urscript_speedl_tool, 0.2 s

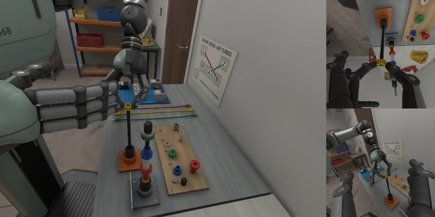R -140 130 249, 38 7 92, 91 12 -39, 126, tips 0 -75 145, 23 74 147, 0 74 147, -23 74 147. L -78 247 383, 0 84 -54, 100 2 3, 18, tips 0 20 145, 23 -79 144, 0 -15 147, -23 -79 144. Base. Camera 503, 5 56 83, 100 -9 0

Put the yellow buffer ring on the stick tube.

speedl(in_tool([0.000, 0.000, 0.000, 0.00, 0.00, 0.00]), a=5) # right
rq_move(0) # right
set_thumb([0.000, 0.000, 0.000]) # right
set_index([0.000, 0.000, 0.000]) # right
set_middle([0.000, 0.000, 0.000]) # right
set_ring([0.000, 0.000, 0.000]) # right
speedl(in_tool([0.043, 0.001, 0.068, 0.00, 0.00, 0.00]), a=5) # left
rq_move(251) # left
set_thumb([0.000, 0.000, 0.000]) # left
set_index([0.000, 0.000, 0.000]) # left
set_middle([0.000, 0.000, 0.000]) # left
set_ring([0.000, 0.000, 0.000]) # left
set_base([0.000, 0.000, 0.00])
